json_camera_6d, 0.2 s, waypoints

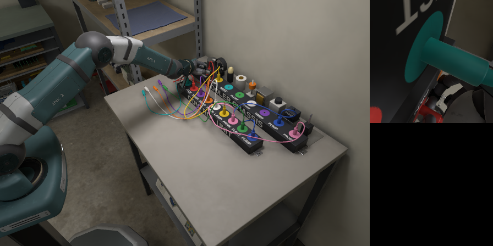R 119 -237 1155, 93 13 35, -20 -61 76, 1, tips 17 37 106, 23 58 110, 7 46 62. Base. Camera 1537, -8 -72 -69
{"arm": {"position": [0.119, -0.237, 1.155], "rotation": [-0.312, 0.780, 0.543, -0.202, -0.613, 0.764], "gripper": 0.001, "thumb": [0.017, 0.037, 0.106], "index": [0.023, 0.058, 0.110], "middle": [0.007, 0.046, 0.062]}, "base": [0.000, 0.000, 0.000]}

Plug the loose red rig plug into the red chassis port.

{"arm": {"position": [0.119, -0.235, 1.157], "rotation": [-0.312, 0.786, 0.534, -0.203, -0.604, 0.770], "gripper": 0.004, "thumb": [0.016, 0.033, 0.105], "index": [0.018, 0.061, 0.108], "middle": [0.007, 0.046, 0.062]}, "base": [0.000, 0.000, 0.000]}
